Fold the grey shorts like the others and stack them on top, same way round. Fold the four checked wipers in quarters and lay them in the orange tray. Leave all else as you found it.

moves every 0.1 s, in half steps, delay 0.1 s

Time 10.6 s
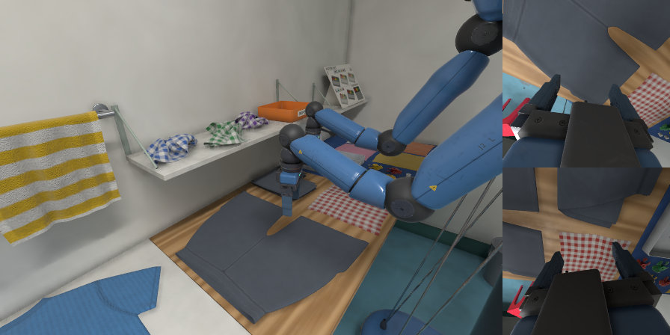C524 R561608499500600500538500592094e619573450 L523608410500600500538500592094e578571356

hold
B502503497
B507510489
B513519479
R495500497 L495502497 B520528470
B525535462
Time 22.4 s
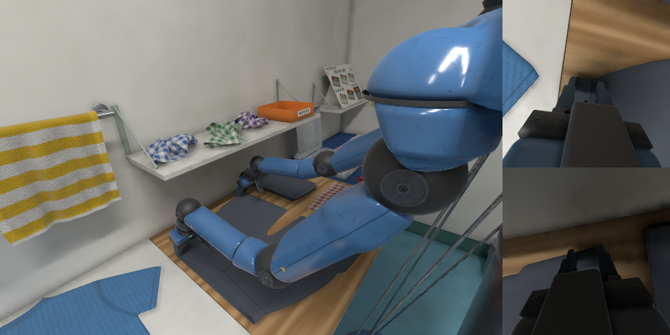C524 R473651513457582538567500574041e561587442 L424652415469591528567500574039e505608350

R498506501
R500506500500500500497
R500504500 L499502498
R500504500
R500504500500500500496 L502502499
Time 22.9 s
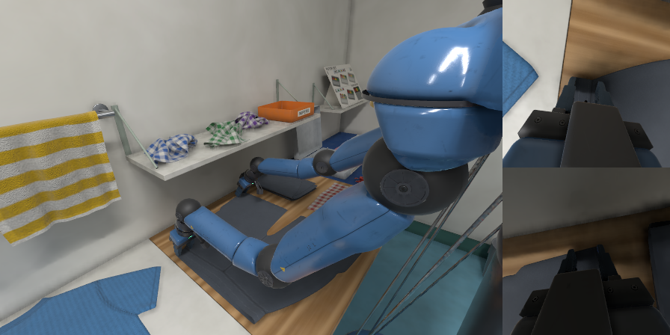C524 R473652513457582538567500574041e560585443 L424652415469591528567500574039e505608350

hold
R500506500500500500503 L500502500
hold
L500502500
hold
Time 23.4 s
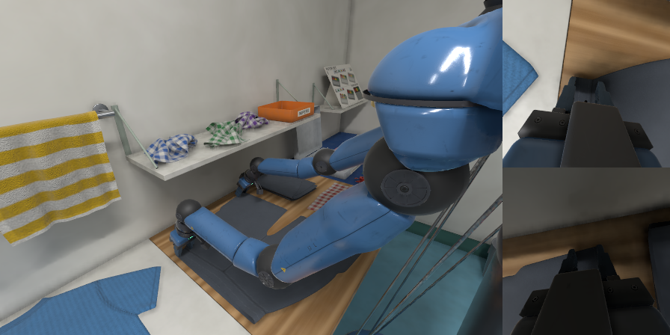C524 R473653513457582539568500574040e560585443 L425653415469591528567500574039e506608350

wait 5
L500504500
R502508499
hold
hold
hold
R499510498498500499492 L501506502500500500494
hold
R499510496500500500490 L503504503499500498490
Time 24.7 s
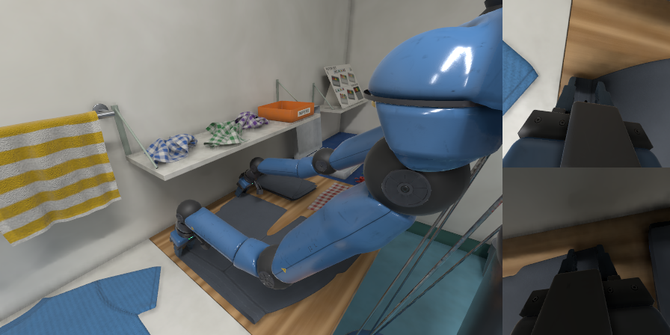C524 R473653513457582539568500574040e559584443 L425653415468591528567500574039e506608350

L503504505
R497508495498498499500 L502506506500500500493
R498510494498498499490
R498510494 L503504503500500500496
R498508494498500499497 L503504505
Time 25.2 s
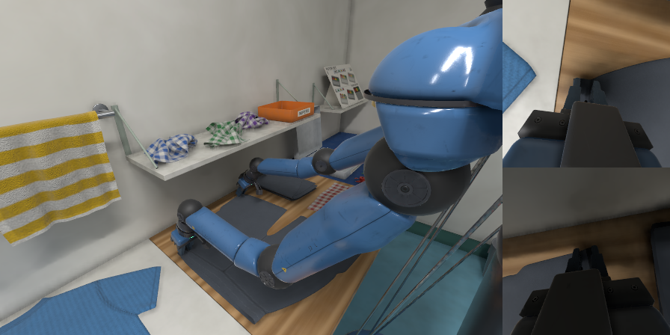C524 R472653512457582539567500574021e559584443 L425653416468591528567500574019e506608350

R497510495498500499490 L502506506499500498493
R497510497500500500495 L502506506
R498508494500500500497 L503506503500500500497
R497508495 L503506503
R497510497 L501506504500500500496
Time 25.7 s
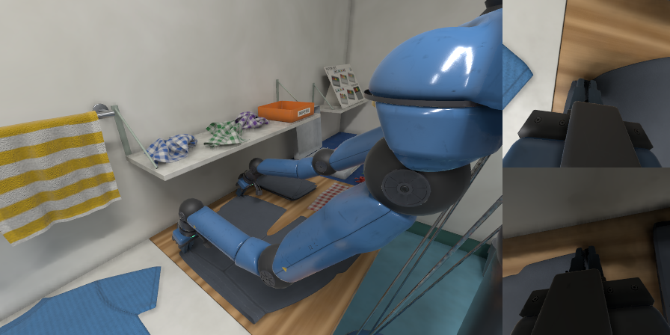C524 R472653511457581539567500574013e559585442 L426653417469591528567500574010e506608350

R499510496 L501506504
R498510494 L503506503
R497508495498500499495 L503508505
hold
R499510498 L501508502499500498500
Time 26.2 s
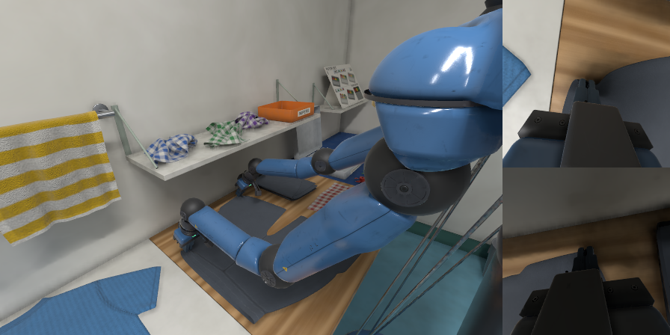C524 R471653510457582539567500574004e558584442 L427653417468590528567500574004e507608350

L501506502
hold
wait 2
R503506497 L500504500
R505500495 L502500499
R510490491500500500500 L505494497500500500500
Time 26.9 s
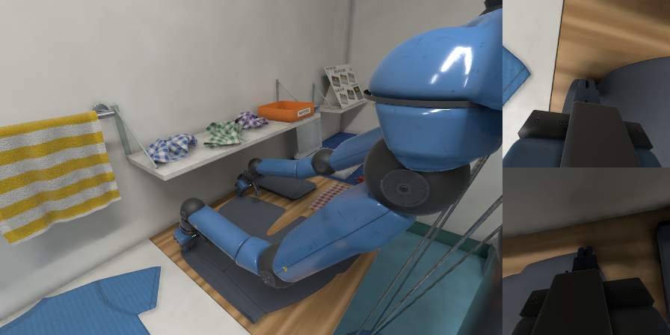C524 R471652510457582538567501574004e558584442 L427653417469591528567500574004e507608351

R515476488502500501500 L508486492502500501500
R520464482 L511478487
R523456479502500501500 L513472486503500503500
R527456476503500503500 L515470486
R529458476503500503500 L514472484502500501500
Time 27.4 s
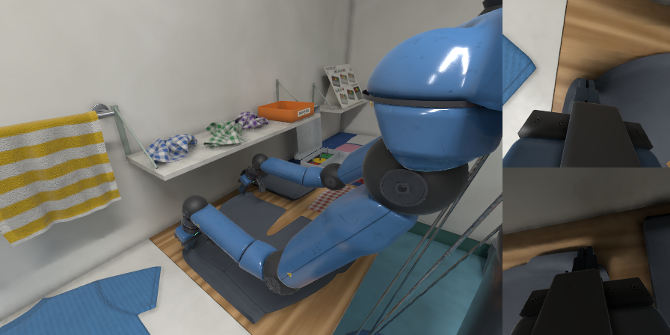C524 R476644505456580540567500574004e566596436 L430648415467590530567500574003e509611348

R529458476 L514472484503500503500
R526458474502500501500 L516474483503500503500
R528458474503500503500 L519474485503500503500
R530460473503500503500 L518476483503500505500
R530460471503500503500 L518474483503500505500
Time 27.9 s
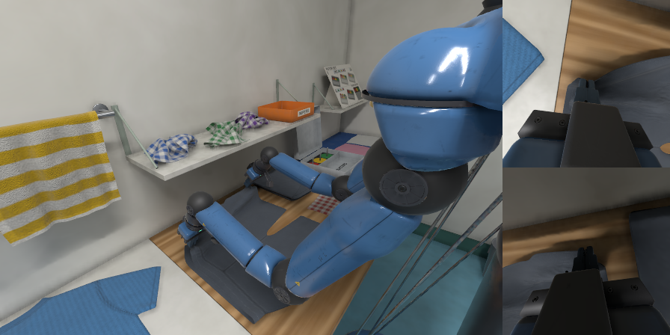C524 R484632498454578542567500574004e574606430 L435640410464588533567500574003e514614344

R530462471503500503500 L518476483503500505500
R532464473503500503500 L518476483505500505500
R533464470503500503500 L520476482505500505500
R533464468503500503500 L520476482503500505500
R533466470503500503500 L520478482503500505500
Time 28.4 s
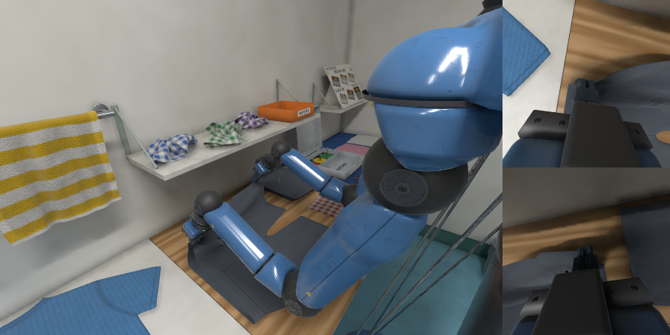C524 R493622490451575544567501574004e581612424 L440633405460584537567500574003e519618339

R535468470503500503500 L521480480505500505500
R535470468503500503500 L521480480505500505500
R535470468 L521482480503500503500
R536472465502500501500 L521482480503500503500
R536474465 L521482480503500503500
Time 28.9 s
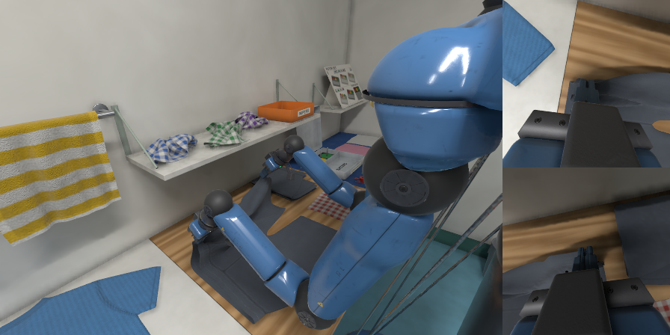C524 R503613481449572546567501574004e587616419 L446628400456581540567500574003e525621335

R537474467 L521482480503500505500
R539476467501500502500 L523484479503500505500
R538480465502500501500 L523486479505500503500
R540484462 L523488477505500503500
R540486462 L523492477503498503500
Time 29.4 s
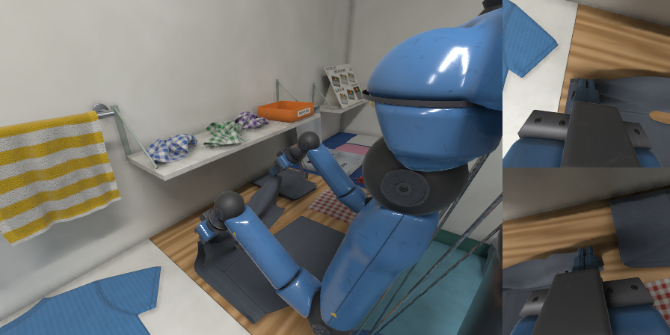C524 R514607471448571547567500574004e593620414 L452624394453577543568500574003e531623329

R540488462 L523494477503500503500
R538492465500500500500 L523494479503500503500
R533494470 L520496482
R527496476 L517496485501500502500
R518498483 L511498489
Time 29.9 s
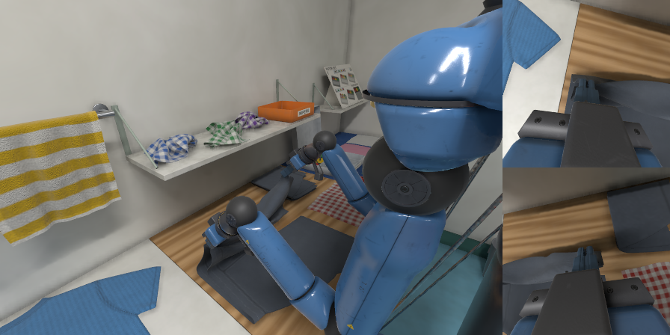C524 R524604462448571548567500574004e600622408 L458622388451575545567500574003e539625324

R510498491 L507500494
R503500497
hold
hold
hold
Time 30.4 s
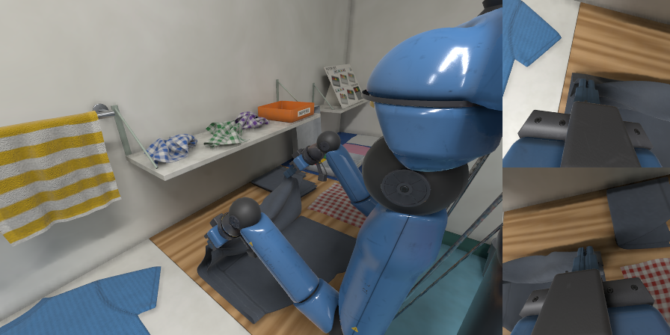C524 R526604460448571547567500574004e602623407 L460622387451575545567500574003e540625322

hold
hold
hold
hold
hold
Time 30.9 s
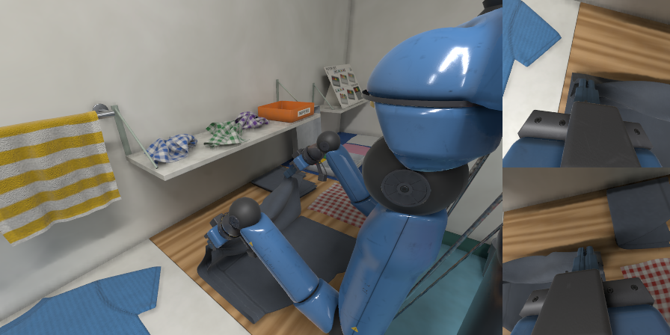C524 R526604460448571547567500574004e602623407 L460622387451575545567500574003e540625322

hold
hold
hold
hold
hold
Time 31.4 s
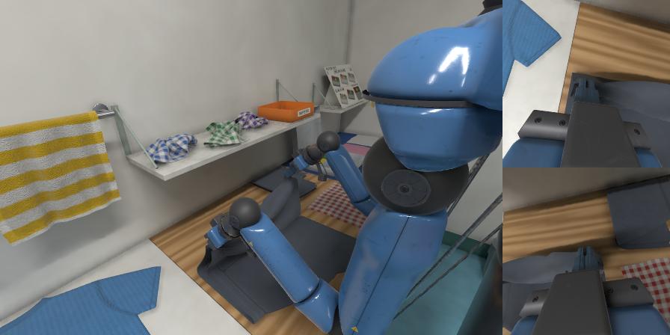C524 R526604460448571547567500574004e602623407 L460622387451575545567500574003e540625322

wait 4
R499500502 L499498502 B498500500
R495500505 L495498505 B496500500
R494498508 L494498508 B494501500
R492498508 L492498508 B493501500
R489498511 L489498511 B492501500
R488498516 L485500514 B490501500
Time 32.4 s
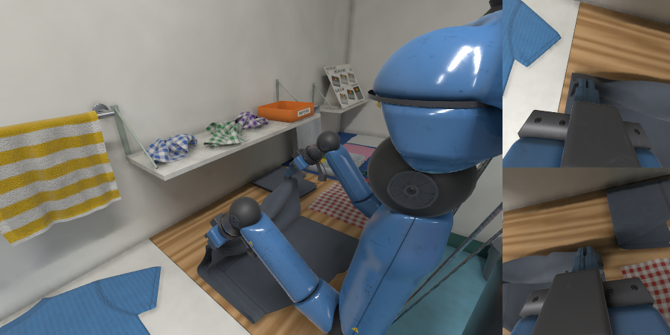C524 R526604460448571547567500574004e602623406 L460622387451575545567500574003e540625322

R486498518 L484500519 B488501500
R484498519 L484498519 B487502500
R484498519 L484496519 B487502500
R483500521 L482498519 B486502499
R479500522 L479500522 B485501499
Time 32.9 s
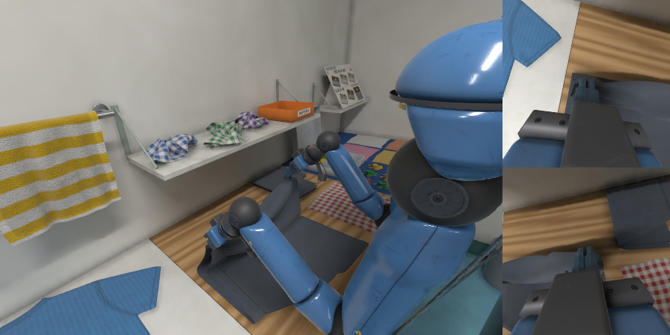C524 R526604460448571547567500574004e603621404 L460622387451575545567500574003e540624321

R480498524 L480500524 B484502500
R482498524 L482498524 B484502500
R481498522 L481498522 B484502500
R481498522 L481498522 B485502500
R481498522 L481500522 B486502500
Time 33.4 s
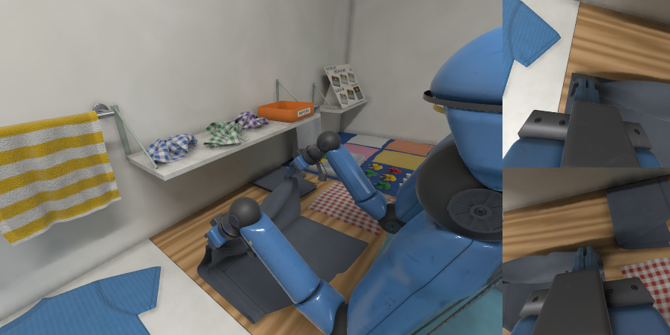C524 R526604460448571547568500574004e604619401 L460622387451575545567500574003e540621319

R481500522 L481500522 B486501500
R483500521 L483500521 B487501500
R486498518 L486498518 B488502500
R488498516 L488498516 B489502500
R487498514 L487498514 B490501500
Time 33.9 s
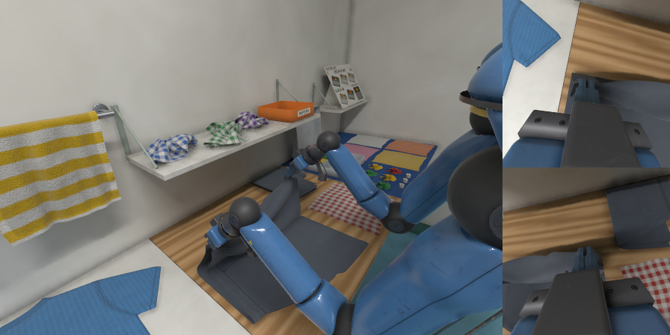C524 R526604460448571547568500574004e605616399 L460622388451575545567500574003e541620317

R489500511 L489498511 B492501500
R492500510 L492500510 B493501500
R494500508 L494500508 B495500500
B497500500
L498498501
